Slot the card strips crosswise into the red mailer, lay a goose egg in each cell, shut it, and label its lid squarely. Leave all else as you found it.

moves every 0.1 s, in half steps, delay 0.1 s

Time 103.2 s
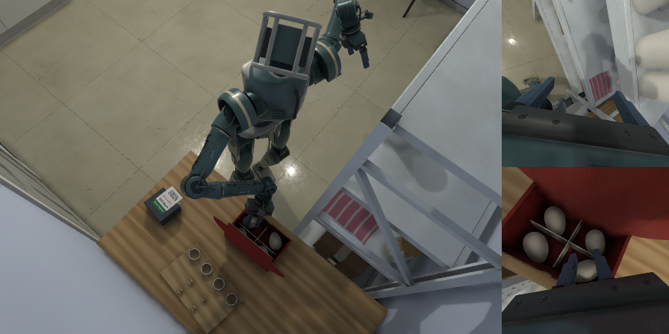C567 R530893343479582446403474498031e471824362 L627788483544585471525457413110e619775564

R490496502507462494500
R488498501506462492500
R486496503506462492500
R484496504508464490500
R485494506508464490500
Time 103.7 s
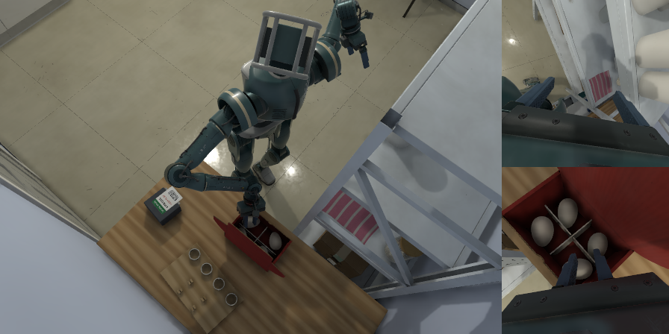C567 R527892343502586448409480463031e456817371 L627788483544585471525457413110e619775564

R484494504507464488500
R483494506507464488500
R481494507507464488500
R481494507507466486500
R483494506505470486500e471484544
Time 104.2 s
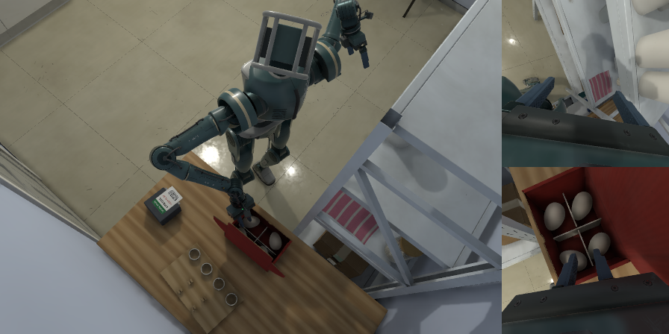C567 R523891345526588460425492435031e443810385 L627788483544585471526457413110e619775564

R487494505504476491500
R492494502501484494500
hold
hold
hold
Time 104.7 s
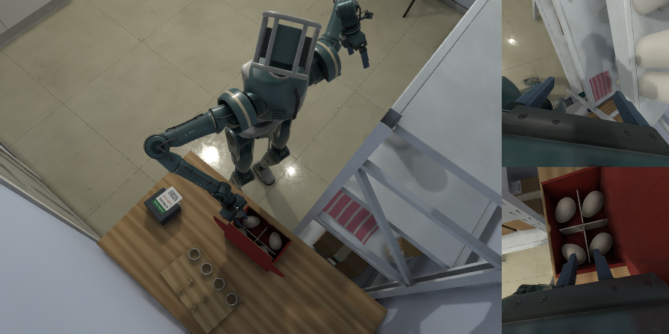C567 R520890346539586468438500422031e439806392 L627788483544585471525457413110e619775564

hold
hold
R505524495
R508548492
R507558494502500500500
R500550498
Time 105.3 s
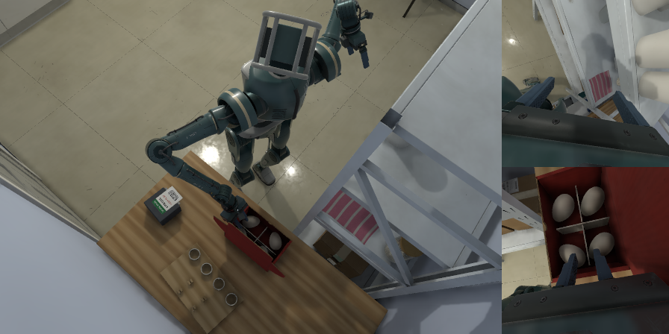C567 R521896345539586468438500422031e441808389 L627788483544585471526457413110e619775564

R488530509
R479512517
R474504521
R473502523500502500500
R463502533
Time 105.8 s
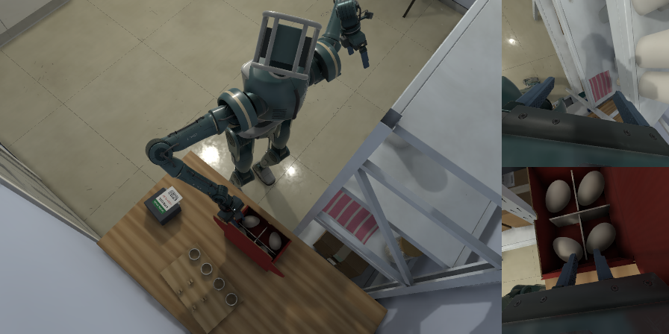C567 R517902348540586469438500422031e441808388 L627788483544585471526457413110e619775564

R450504543500502502500
R444504548
R440504551500502502500e476476557
R440504551e477476561
R440504551502502500500
